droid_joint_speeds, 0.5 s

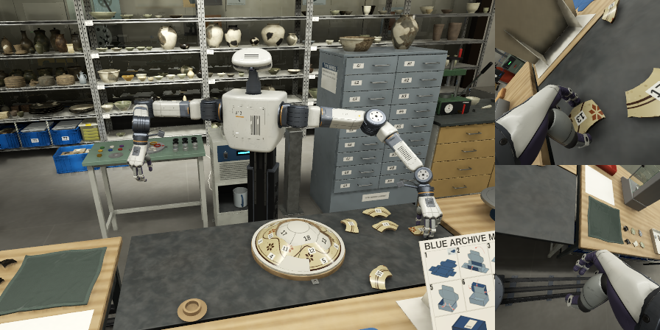R joints 90 80 -88 116 81 -78 37, 452 -370 213, -35 -1 -94, 94 0 -35, 49, tips 15 15 124, 24 79 125, 6 79 125, -10 40 66, -22 39 59. L joints 98 107 -136 60 146 -31 -62, 225 800 20, -5 1 -100, -95 -32 4, 67, tips 15 -6 125, 24 -88 126, 7 -88 126, -10 -40 66, -22 -39 60. Torso joints 770. Base. Camera 1601 513 849, -86 -31 -40, -33 94 -2

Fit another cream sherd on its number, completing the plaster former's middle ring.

[0.00, 0.00, 0.00, 0.00, 0.00, 0.00, 0.00, 0.49, 0.000, 0.000, 0.000, 0.000, 0.000, 0.000, 0.000, 0.000, 0.000, 0.000, 0.000, 0.000, 0.000, 0.000, 0.000, 0.01, 0.00, -0.02, -0.01, 0.01, 0.00, -0.01, 0.39, 0.000, -0.008, 0.000, 0.000, 0.008, 0.000, 0.000, 0.010, 0.000, 0.000, 0.000, 0.000, 0.000, 0.000, 0.000, 0.000, 0.000, 0.000, 0.000]
